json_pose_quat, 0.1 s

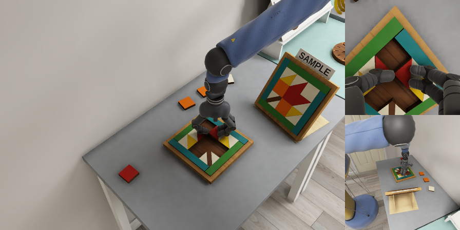R 730 -171 29, 1 0 -100, -70 -72 -1, 30, tips 0 -28 158, 15 25 160, -15 25 160. Base. Camera 203 460 1045, 52 -43 -74, -68 -73 -6
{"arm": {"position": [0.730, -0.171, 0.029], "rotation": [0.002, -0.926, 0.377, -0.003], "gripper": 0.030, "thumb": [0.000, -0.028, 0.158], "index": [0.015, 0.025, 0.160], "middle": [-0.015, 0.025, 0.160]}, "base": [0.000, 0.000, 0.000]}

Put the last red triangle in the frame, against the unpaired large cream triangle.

{"arm": {"position": [0.730, -0.172, 0.029], "gripper": 0.027, "thumb": [0.000, -0.027, 0.158], "index": [0.015, 0.023, 0.160], "middle": [-0.015, 0.024, 0.160]}}
